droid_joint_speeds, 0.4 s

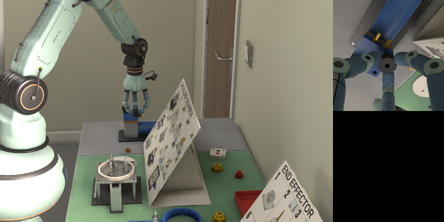R joints -23 26 111 -4 36 130, 414 185 122, 0 1 -100, -24 -97 -1, 22, tips 0 -20 147, 15 9 146, -17 9 146. Torso joints 302. Base. Camera -162 -1460 878, 36 84 -40, 92 -39 0

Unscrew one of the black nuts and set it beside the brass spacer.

[0.00, -0.01, 0.01, 0.01, 0.00, -2.18, 0.95, 0.000, 0.006, -0.003, -0.009, -0.006, -0.005, 0.008, -0.005, -0.005, 0.000, 0.000, 0.000, 0.000]
